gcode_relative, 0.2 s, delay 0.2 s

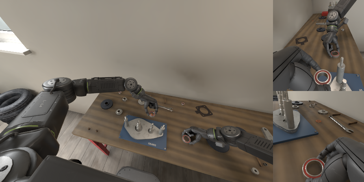R 381 -228 832, -39 43 -82, 74 67 0, 25, tips 13 13 104, 13 65 105, 5 36 60, -8 34 54, -18 33 49. L 420 -1 968, -51 -26 -82, -45 89 0, 18, tips 13 -18 105, 13 -59 105, 5 -38 53, -9 -36 47, -18 -35 43. Base. Camera 132 18 1431, 67 16 -72, 23 -97 0

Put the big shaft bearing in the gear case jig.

T1 G91 G1 X-0.3 Y2.8 Z16.8 A0.0 B0.1 C0.7 S9.3
T1 M100 (thumb) -0.9 -11.5 4.5
T1 M100 (index) -1.6 10.5 4.2
T1 M100 (middle) 0.0 0.0 -1.4
T1 M100 (ring) 0.1 -0.1 -1.4
T1 M100 (little) -0.3 0.0 -0.9
T2 G91 G1 X-12.8 Y-3.8 Z4.7 A0.0 B0.0 C0.0 S2.6
